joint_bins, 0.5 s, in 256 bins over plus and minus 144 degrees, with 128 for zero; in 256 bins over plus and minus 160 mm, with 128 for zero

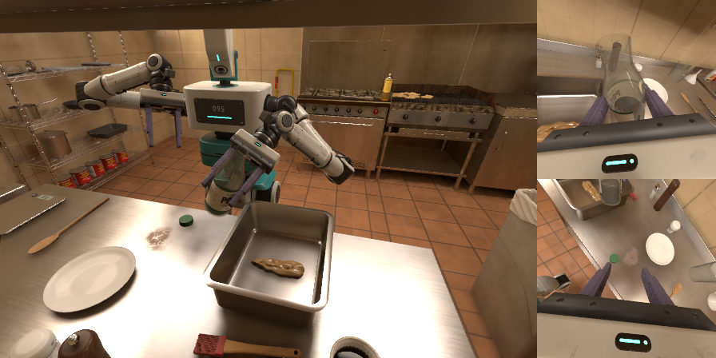R joints 104 40 -63 134 -89 96 -134, 378 -82 251, 51 25 -82, 69 -68 22, 70. L joints 40 47 -19 129 -131 74 54, 553 184 218, 81 -38 -45, -17 -88 44, 71. Torso joints 372. Camera 1013 435 536, -84 -24 -49, -27 96 -1

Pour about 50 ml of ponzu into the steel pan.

128 128 128 128 128 128 128 140 132 128 123 129 124 132 125 121 128
